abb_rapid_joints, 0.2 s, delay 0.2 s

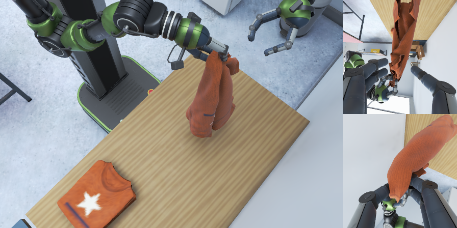R joints -21 7 127 4 -52 -167, 592 15 513, 55 44 -71, -75 -11 -65, 0, tips 0 -9 145, 12 6 146, -12 5 146. L joints 16 28 85 64 -83 -171, 636 159 460, -16 -87 -46, 98 -18 0, 46, tips 0 31 145, 12 -32 146, -12 -32 146. Torso joints 816. Base. Camera 750 -345 1102, -23 26 -94, 74 67 1
T_ROB_R: MoveAbsJ [-21.2,7.4,127.5,3.7,-51.7,-166.8], vmax, fine, tool0;
T_ROB_R: g_MoveTo 0.0;
T_ROB_R: Set_thumb [0.0,-9.3,145.4];
T_ROB_R: Set_index [11.5,6.4,146.0];
T_ROB_R: Set_middle [-11.5,5.3,146.4];
T_ROB_L: MoveAbsJ [15.6,28.0,85.3,63.9,-83.4,-170.7], vmax, fine, tool0;
T_ROB_L: g_MoveTo 45.7;
T_ROB_L: Set_thumb [0.0,31.2,144.7];
T_ROB_L: Set_index [11.5,-31.6,146.3];
T_ROB_L: Set_middle [-11.5,-31.6,146.3];
Set_torso [816.1];
Set_base [0.0,0.0,0.0];

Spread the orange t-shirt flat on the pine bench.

T_ROB_R: MoveAbsJ [-21.2,7.4,127.5,3.8,-51.7,-166.9], vmax, fine, tool0;
T_ROB_R: Set_thumb [0.0,24.7,123.4];
T_ROB_R: Set_index [11.5,-19.7,131.1];
T_ROB_R: Set_middle [-11.5,-21.4,130.5];
T_ROB_L: MoveAbsJ [9.7,24.4,87.8,61.4,-77.9,-169.3], vmax, fine, tool0;
T_ROB_L: g_MoveTo 49.4;
T_ROB_L: Set_thumb [0.0,33.8,145.4];
T_ROB_L: Set_index [11.5,-32.9,146.7];
T_ROB_L: Set_middle [-11.5,-32.9,146.7];
Set_base [0.0,-0.1,0.0];
